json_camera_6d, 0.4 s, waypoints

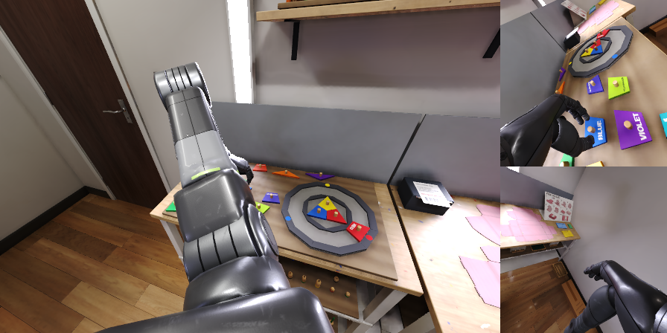R 367 252 -324, 5 81 59, 98 -15 12, 96, tips 15 -12 123, 21 106 124, 4 106 125, -13 107 122, -28 104 102. L -37 72 794, 5 81 59, -100 7 -1, 27, tips 15 -26 125, 24 -67 126, 6 -68 126, -9 -40 66, -21 -39 60. Base. Head 79 36. Camera 582, -5 -81 -59
{"right": {"position": [0.367, 0.252, -0.324], "rotation": [-0.189, -0.572, 0.798, 0.981, -0.154, 0.121], "gripper": 0.096, "thumb": [0.015, -0.012, 0.123], "index": [0.021, 0.106, 0.124], "middle": [0.004, 0.106, 0.125], "ring": [-0.013, 0.107, 0.122], "little": [-0.028, 0.104, 0.102]}, "left": {"position": [-0.037, 0.072, 0.794], "rotation": [0.054, 0.587, -0.807, -0.997, 0.075, -0.012], "gripper": 0.027, "thumb": [0.015, -0.026, 0.125], "index": [0.024, -0.067, 0.126], "middle": [0.006, -0.068, 0.126], "ring": [-0.009, -0.040, 0.066], "little": [-0.021, -0.039, 0.060]}, "base": [0.000, 0.000, 0.000], "head": [1.381, 0.622]}

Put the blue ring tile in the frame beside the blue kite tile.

{"right": {"position": [0.367, 0.252, -0.324], "rotation": [-0.189, -0.572, 0.798, 0.981, -0.154, 0.121], "gripper": 0.096, "thumb": [0.015, -0.012, 0.123], "index": [0.021, 0.106, 0.124], "middle": [0.004, 0.106, 0.125], "ring": [-0.013, 0.107, 0.122], "little": [-0.028, 0.104, 0.102]}, "left": {"position": [-0.036, 0.087, 0.805], "rotation": [0.053, 0.588, -0.807, -0.997, 0.074, -0.012], "gripper": 0.010, "thumb": [0.015, -0.035, 0.124], "index": [0.024, -0.058, 0.125], "middle": [0.006, -0.059, 0.125], "ring": [-0.009, -0.040, 0.066], "little": [-0.021, -0.039, 0.059]}, "base": [0.000, 0.000, 0.000], "head": [1.380, 0.621]}
